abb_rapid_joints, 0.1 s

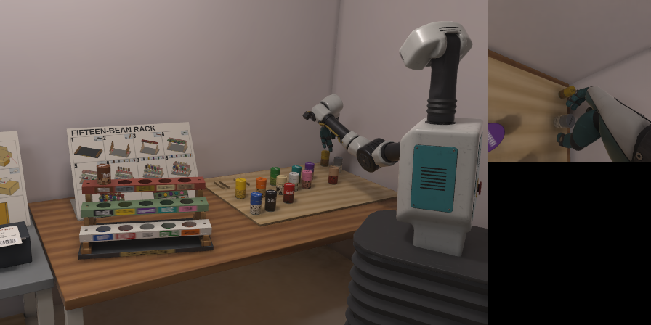R joints 57 41 57 -3 -89 24, 505 -674 131, -20 -10 -98, 53 -85 -2, 56, tips 15 11 124, 24 82 125, 7 82 125, -10 40 66, -21 39 59. Torso joints 290. Base. Camera -94 1195 612, 45 -85 -28, -87 -48 4
MoveAbsJ [57.4,41.0,56.7,-2.9,-88.8,24.3], vmax, fine, tool0;
g_MoveTo 55.9;
Set_thumb [14.9,11.3,124.5];
Set_index [24.0,82.4,125.0];
Set_middle [6.6,82.1,125.4];
Set_ring [-9.8,39.9,65.9];
Set_little [-21.4,39.1,59.3];
Set_torso [289.7];
Set_base [0.0,0.0,0.0];

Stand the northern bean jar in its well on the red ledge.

MoveAbsJ [58.5,43.1,49.0,-5.6,-83.8,26.2], vmax, fine, tool0;
g_MoveTo 55.8;
Set_index [24.0,82.6,125.0];
Set_middle [6.6,82.1,125.3];
Set_ring [-9.8,39.8,65.9];
Set_little [-21.3,39.3,59.7];
Set_base [0.0,0.1,0.0];
